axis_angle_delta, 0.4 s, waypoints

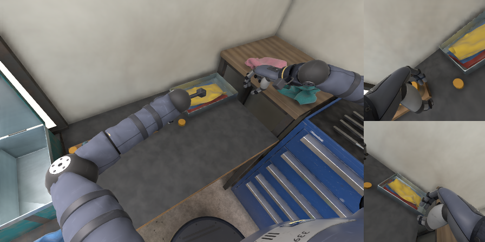R 559 -252 214, 21 4 -98, 96 19 21, 23, tips 15 28 125, 24 66 126, 6 65 125, -10 40 66, -21 39 60. L 596 89 106, 0 0 -100, -98 -21 0, 47, tips 15 -16 124, 24 -78 125, 7 -77 125, -10 -40 66, -22 -39 60. Base. Camera 170 213 665, 55 -26 -80, -33 -94 8

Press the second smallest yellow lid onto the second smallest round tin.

right position: 0.0 0.0 0.0; gripper: 2.3; thumb: 0.0 -0.1 0.0; index: 0.0 0.0 0.0; middle: 0.0 0.0 0.0; ring: 0.0 0.0 0.0; little: 0.0 0.0 0.0
left position: 1.4 -7.1 -2.8; rotation: 0.02 -0.07 1.00 3.5; gripper: 4.7; thumb: 0.0 0.0 0.0; index: 0.0 0.0 0.0; middle: 0.0 -0.1 0.0; little: 0.0 0.0 0.0
base: 0.0 0.0 0.0
